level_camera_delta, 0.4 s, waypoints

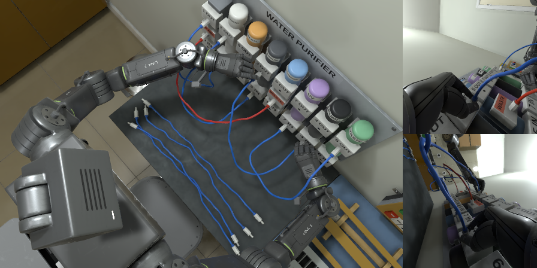R 316 1138 260, 9 56 83, -54 -67 51, 1, tips 17 31 103, 15 51 105, 5 38 53, -9 36 47, -18 35 43. L 151 975 430, 87 48 -8, -41 82 40, 2, tips 14 -29 104, 13 -50 105, 5 -38 52, -8 -36 47, -18 -35 43. Base. Camera 1286, 0 97 26, 100 0 0

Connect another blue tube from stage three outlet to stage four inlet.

R500502502495509506499t500530483i505467481m500500500r500500500l501499501 L510502512504504496498t504468482i507531481m500500501r500499500l500500500 B500500500
